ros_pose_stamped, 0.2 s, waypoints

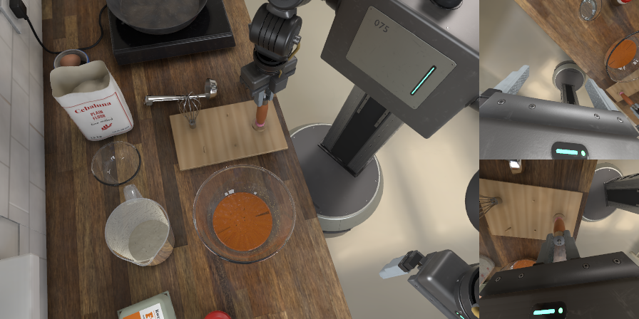R 388 -155 132, 0 0 -100, -98 18 0, 20. L 559 297 292, 0 0 -100, 0 -100 0, 110. Base. Camera 765 116 800, -31 -27 -91, -72 70 4
right_pose: {position: {x: 0.3876, y: -0.1551, z: 0.1318}, orientation: {x: 0.640, y: -0.768, z: -0.002, w: 0.001}}
right_gripper: {position: 0.0198}
left_pose: {position: {x: 0.5586, y: 0.2971, z: 0.2917}, orientation: {x: 1.000, y: 0.000, z: 0.000, w: 0.000}}
left_gripper: {position: 0.1100}
base: {forward: 0.0000, left: 0.0000, turn_left: 0.000}

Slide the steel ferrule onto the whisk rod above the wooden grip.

right_pose: {position: {x: 0.3880, y: -0.1551, z: 0.1302}, orientation: {x: 0.640, y: -0.768, z: -0.002, w: 0.002}}
right_gripper: {position: 0.0298}
left_pose: {position: {x: 0.5585, y: 0.2976, z: 0.2916}, orientation: {x: 1.000, y: 0.000, z: 0.000, w: 0.000}}
base: {forward: -0.0001, left: 0.0000, turn_left: 0.000}
